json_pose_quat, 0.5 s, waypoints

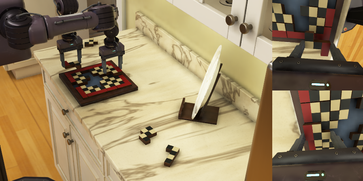R 521 -7 54, 0 0 -100, -100 0 0, 70. L 358 100 78, -1 0 -100, -100 0 1, 70. Base. Camera -223 -1596 1096, 40 73 -55, 88 -48 0
{"right": {"position": [0.521, -0.007, 0.054], "rotation": [0.001, -0.708, 0.706, -0.001], "gripper": 0.070}, "left": {"position": [0.358, 0.100, 0.078], "rotation": [0.002, 0.706, -0.709, -0.002], "gripper": 0.070}, "base": [0.000, 0.000, 0.000]}

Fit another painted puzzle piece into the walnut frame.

{"right": {"position": [0.521, -0.007, 0.046], "rotation": [-0.001, -0.708, 0.707, 0.001], "gripper": 0.059}, "left": {"gripper": 0.060}}
